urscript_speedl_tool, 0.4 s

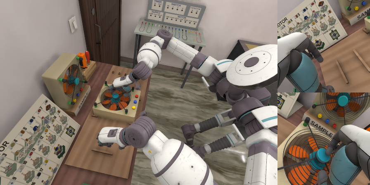R -41 748 634, -1 100 0, -98 -1 19, 28, tips 24 24 134, 25 92 137, 9 54 93. L -51 681 274, 0 100 -1, 98 0 -18, 45, tips 22 -13 152, 22 -103 153, 9 -54 92. Base. Camera 1697, 8 74 66, 99 -11 0

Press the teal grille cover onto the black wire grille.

speedl(in_tool([0.000, 0.001, -0.001, 0.00, 0.00, 0.00]), a=5) # right
rq_move(194) # right
set_thumb([0.000, 0.000, 0.000]) # right
set_index([0.000, 0.001, -0.001]) # right
set_middle([0.000, 0.000, 0.000]) # right
speedl(in_tool([0.000, 0.000, 0.000, 0.00, 0.00, 0.00]), a=5) # left
rq_move(159) # left
set_thumb([0.000, 0.000, 0.000]) # left
set_index([0.000, 0.000, 0.000]) # left
set_middle([0.000, 0.000, 0.000]) # left
set_base([0.000, 0.000, 0.000])
